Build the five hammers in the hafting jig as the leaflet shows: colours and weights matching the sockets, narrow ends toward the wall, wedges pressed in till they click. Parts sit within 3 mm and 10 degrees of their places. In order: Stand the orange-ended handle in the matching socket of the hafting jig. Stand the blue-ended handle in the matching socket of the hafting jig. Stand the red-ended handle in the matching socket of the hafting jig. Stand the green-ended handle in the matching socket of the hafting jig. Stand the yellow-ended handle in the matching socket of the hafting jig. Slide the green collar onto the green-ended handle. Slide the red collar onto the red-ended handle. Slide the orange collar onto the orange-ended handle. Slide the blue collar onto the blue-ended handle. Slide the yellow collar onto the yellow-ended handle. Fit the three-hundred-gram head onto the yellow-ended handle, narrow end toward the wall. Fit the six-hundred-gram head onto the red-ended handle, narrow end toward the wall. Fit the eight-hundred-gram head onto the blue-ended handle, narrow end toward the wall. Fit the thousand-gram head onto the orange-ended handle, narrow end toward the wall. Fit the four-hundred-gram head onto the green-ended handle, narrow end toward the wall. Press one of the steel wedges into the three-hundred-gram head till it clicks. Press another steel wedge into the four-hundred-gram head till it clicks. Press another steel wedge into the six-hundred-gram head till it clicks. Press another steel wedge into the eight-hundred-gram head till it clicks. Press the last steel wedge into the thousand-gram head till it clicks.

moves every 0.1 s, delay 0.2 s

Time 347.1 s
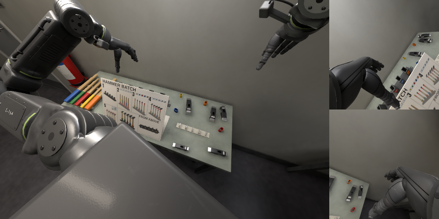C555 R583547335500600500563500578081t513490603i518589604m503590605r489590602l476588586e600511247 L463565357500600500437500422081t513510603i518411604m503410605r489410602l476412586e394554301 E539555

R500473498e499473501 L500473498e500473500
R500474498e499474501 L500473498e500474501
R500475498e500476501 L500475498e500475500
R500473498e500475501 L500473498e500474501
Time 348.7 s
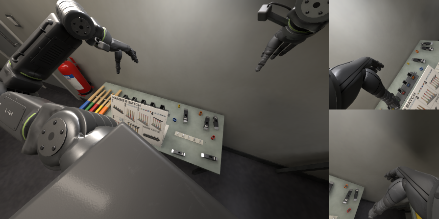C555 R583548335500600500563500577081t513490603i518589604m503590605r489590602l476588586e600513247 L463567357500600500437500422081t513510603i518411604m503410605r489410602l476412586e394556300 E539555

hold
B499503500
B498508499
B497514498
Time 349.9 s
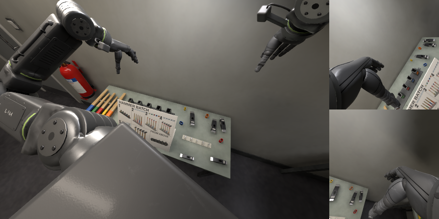C555 R583549335500600500563500578081t513490603i518589604m503590605r489590602l476588586e597513248 L463567357500600500437500422081t513510603i518411604m503410605r489410602l476412586e392556301 E539555

B486559491
R499499499 B486561491
B485563491
B485565490
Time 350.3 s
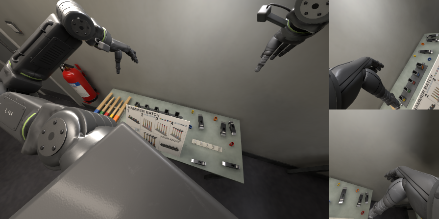C555 R583549335500600500563500577081t513490603i518589604m503590605r489590602l476588586e600513247 L463567357500600500437500422081t513510603i518411604m503410605r489410602l476412586e394556300 E539555

B485565490
B486564490
B485563490
B486562490
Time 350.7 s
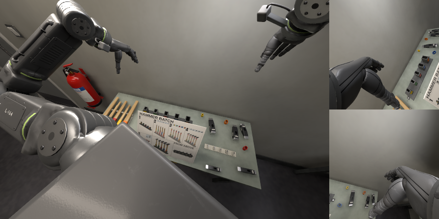C555 R583548335500600500563500577081t513490603i518589604m503590605r489590602l476588586e600513247 L463567357500600500437500422081t513510603i518411604m503410605r489410602l476412586e394556300 E539555

B486560491
B487557492
B487553492
B489549492
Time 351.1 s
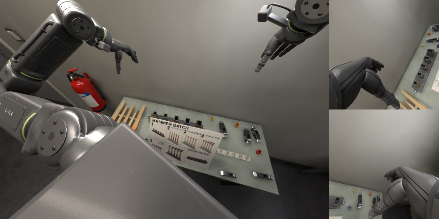C555 R583548335500600500563500577081t513490603i518589604m503590605r489590602l476588586e600513247 L464567357500600500437500422081t513510603i518411604m503410605r489410602l476412586e394556300 E539555

B490545493
B491540494
B492534495
B493528496
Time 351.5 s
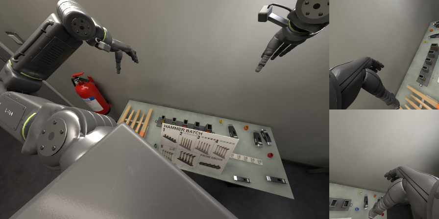C555 R583548334500600500563500577081t513490603i518589604m503590605r489590602l476588586e601513246 L464567357500600500437500422081t513510603i518411604m503410605r489410602l476412586e395556300 E539555

B494523497
B496516497
B498510498
hold
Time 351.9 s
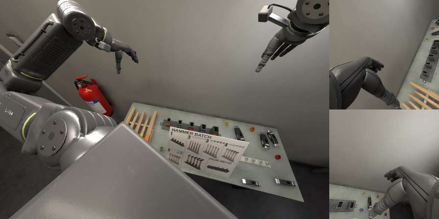C555 R583549334500600500563500577081t513490603i518589604m503590605r489590602l476588586e601513246 L464567357500600500437500422081t513510603i518411604m503410605r489410602l476412586e395556300 E539555

hold
hold
hold
hold
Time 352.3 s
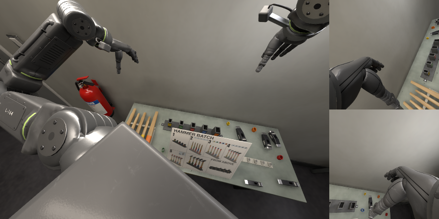C555 R583549334500600500563500577081t513490603i518589604m503590605r489590602l476588586e601513246 L464567357500600500437500422081t513510603i518411604m503410605r489410602l476412586e395556300 E539555

hold
hold
hold
hold
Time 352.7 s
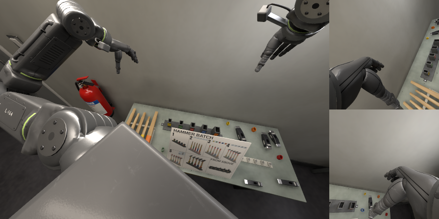C555 R583548335500600500563500577081t513490603i518589604m503590605r489590602l476588586e600513247 L463567357500600500437500422081t513510603i518411604m503410605r489410602l476412586e394556300 E539555

hold
Li499500500m500508500r500503501
Li497500500m500529494r500520500l501510505
Li496500500m501546476r501549484l504536503
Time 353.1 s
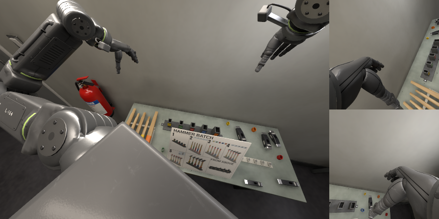C555 R583549335500600500563500577081t513490603i518589604m503590605r489590602l476588586e600513247 L464567357500600500437500422081t513510603i518411604m503410605r489410602l476412586e394556300 E539555

Li496500500m502541464r502550462l506553484
Lm502521468r502531458l504541461
Ll502517464
Lm500502494l500501480
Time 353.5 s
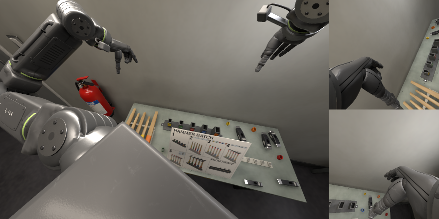C555 R583548335500600500563500577081t513490603i518589604m503590605r489590602l476588586e600513247 L464567357500600500437500422064t513510603i514411604m504457582r490459585l480451588e394556300 E539555

Lm500501496r500500495l501500495
L501501499500501499500t500497501i500504501r500499496l500499498
L506505503500503496500t500491501i500510501e501504501
L512513508501506493500t500489501i500512500e503512503
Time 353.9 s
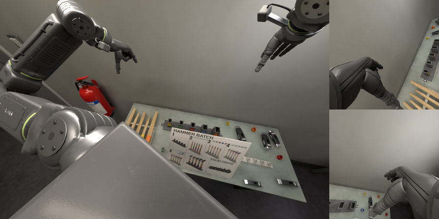C555 R583548335500600500563500577081t513490603i518589604m503590605r489590602l476588586e600513247 L464567357500600500437500422060t513511603i513412604m505464565r492467558l482468551e394556300 E539555

L519525514501510488500t500488500i500509499e505520504
L525537519501511484500t500489500i500509500e507528504
L528547523501511481500t500489500i500505500e510533504
L528553525501508480500t500495500i500505500e512534504
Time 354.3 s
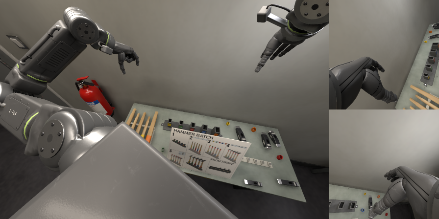C555 R583549335500600500563500577081t513490603i518589604m503590605r489590602l476588586e600513247 L467571360507600500432505427041t513499605i513426605m505464563r492466555l482467550e395559301 E539555

L526557524500505480500t500497500i500503500e511528504
L524560523498502480500t500501500
L521562521497498481500t500489499i501512499m500500498r500500499l501500499
L518563521495495483500t500498500i500501500m500499500r500500501l501500500
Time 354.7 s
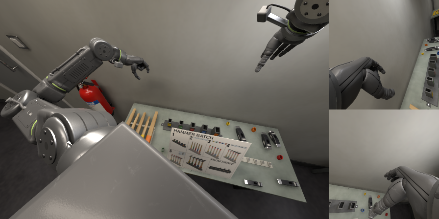C555 R583549335500600500563500577081t513490603i518589604m503590605r489590602l476588586e600513247 L477588368529596497427520434029t513490605i513432605m505464563r492466555l482467550e398570302 E539555

L515565520493491485500r500500501
L512565518490488486500m500500501
L509565516488486488500i500498500
L506562513486484491500i500499500e522532504
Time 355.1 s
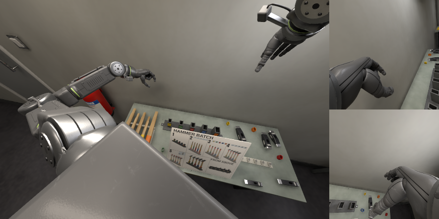C555 R583548334500600500563500577081t513490603i518589604m503590605r489590602l476588586e600513247 L485609376548587493435530430024t513486604i513436605m505463562r492466556l482467550e402576305 E539555

L504558510485483494500e520525505
L502554507484483497500
L500549505483483499500
L498545503483483501500
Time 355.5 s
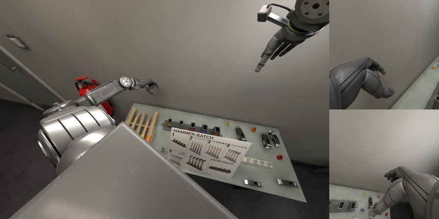C555 R583548334500600500563500577081t513490603i518589604m503590605r489590602l476588586e600513247 L488631381560579488451524416026t513488605i513434605m505464563r492466556l482467550e410587307 E539555

L496540501483483502500
L495537500483484503500
L495535498482485505500
L494532498482485506500
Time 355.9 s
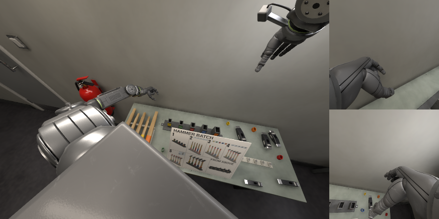C555 R583548334500600500563500577081t513490603i518589604m503590605r489590602l476588586e600513247 L488647383563576484469506405026t513488605i513434605m505464563r492466556l482467550e414590309 E539555

L494530496482486507500
L493528495482486508500
L493526494482486509500
L493524493482486509500
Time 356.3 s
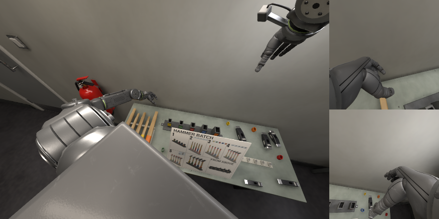C555 R583548334500600500563500577081t513490603i518589604m503590605r489590602l476588586e600513247 L486659383562576479487483402026t513488605i513434605m505464563r492466556l482467550e417590313 E539555

L493522492483486510500
L493520491483487511500
L493519490484487512500
L493518489484487512500
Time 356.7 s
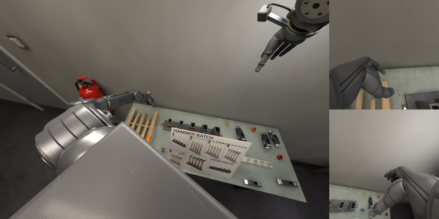C555 R583548334500600500563500577081t513490603i518589604m503590605r489590602l476588586e600513247 L484667381559576473503464407026t513488605i513434605m505464563r492466556l482467550e421591315 E539555

L494516488484487512500
L493514487484487513500
L494513485485487514500
L493512485486487515500
